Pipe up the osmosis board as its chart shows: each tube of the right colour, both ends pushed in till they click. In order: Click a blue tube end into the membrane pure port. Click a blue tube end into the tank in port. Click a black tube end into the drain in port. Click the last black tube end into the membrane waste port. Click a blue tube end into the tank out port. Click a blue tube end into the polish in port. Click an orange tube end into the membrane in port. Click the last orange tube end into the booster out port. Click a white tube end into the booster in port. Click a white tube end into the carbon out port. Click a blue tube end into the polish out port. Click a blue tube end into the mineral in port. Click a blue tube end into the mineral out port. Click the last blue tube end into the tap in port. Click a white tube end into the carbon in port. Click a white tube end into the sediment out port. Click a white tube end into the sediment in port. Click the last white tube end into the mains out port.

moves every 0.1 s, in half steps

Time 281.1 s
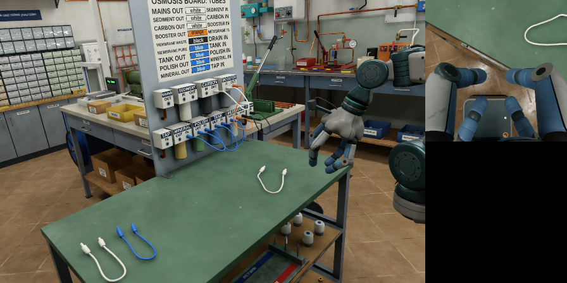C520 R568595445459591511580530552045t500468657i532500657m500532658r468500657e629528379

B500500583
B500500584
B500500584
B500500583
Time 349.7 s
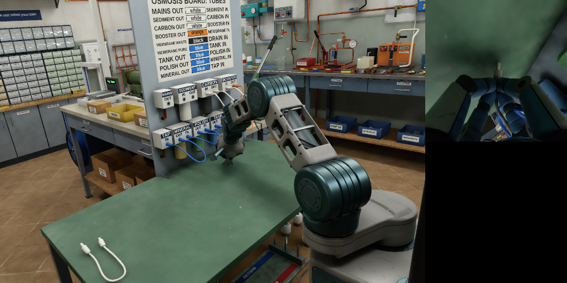C520 R506625544492572569502431572006t500489659i511500660m500515660r488500661e533544440

R503476497t500508499r504500497
R503468497t500506498i493500497m500494498r508500497
R504464495t500508495i488500493m500488495r514500494
R502462494t500512493i482500490m500483492r520500491
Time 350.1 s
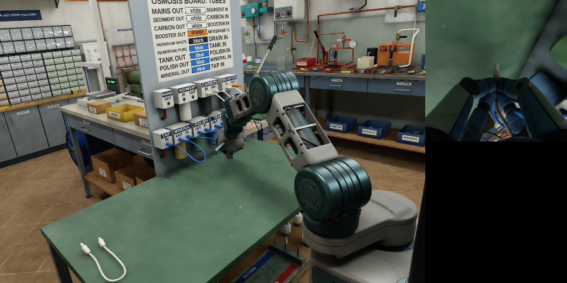C520 R507619543492572569502431572005t500490660i510500661m500514659r488500660e535540437

R502468494t500515492i478500488m500480490r523500488
R501474496
hold
Rt500514492
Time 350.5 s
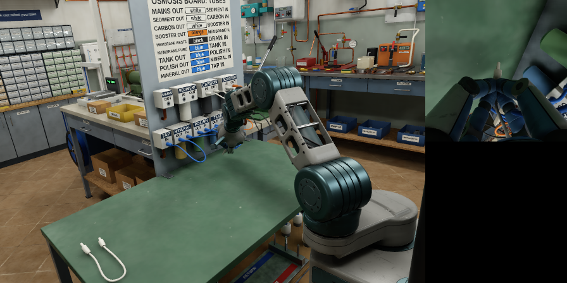C520 R508613542492572569502431572003t500491660i509500660m500513659r490500660e536538435

hold
hold
R500498500
hold
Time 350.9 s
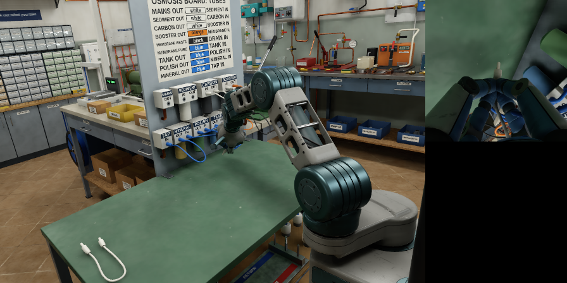C520 R508613542492572569502431572003t500491659i509500660m500513659r490500660e535538435

hold
hold
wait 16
R509476486501504504500
R521452471500508513500e528478459
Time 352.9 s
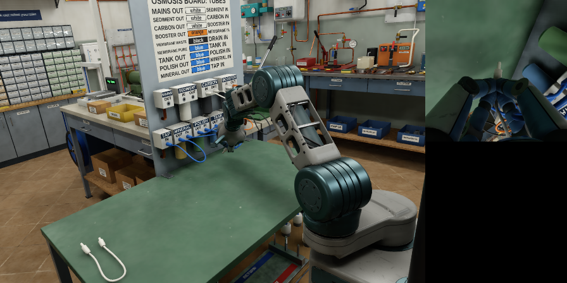C520 R509610541492571569505431572003t500491659i509500660m500513659r489500660e536537434

R527434461496518528500
R526430458488528545500
R520430463483536553500
R517430464480538555500
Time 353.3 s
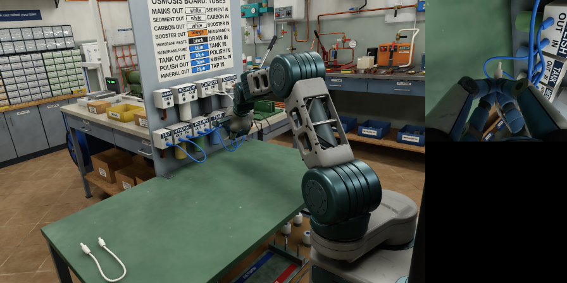C520 R513596532483573566541444572003t500491659i509500660m500513659r489500661e544529424

R512430466478538556500
R508432471476538555500
R502436477474538554500
R494436481471538551500
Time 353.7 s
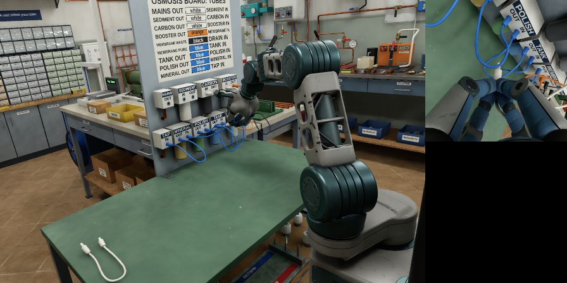C520 R514581526471574560576479562003t500491659i509500660m500513659r489500661e550524418

R488436485467538550500
R482438491465538549500e503500520
R472440501465536545500
R462442510464534540500
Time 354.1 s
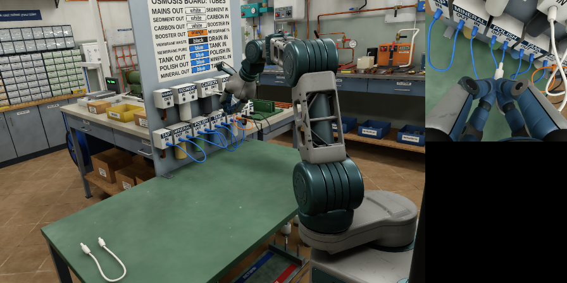C520 R509568524461577551590520539003t500491659i509500660m500512659r489500661e550523421

R452446521464530534500
R444452531468528529500
R438458543475520521500m500482490
R436466549484512515500
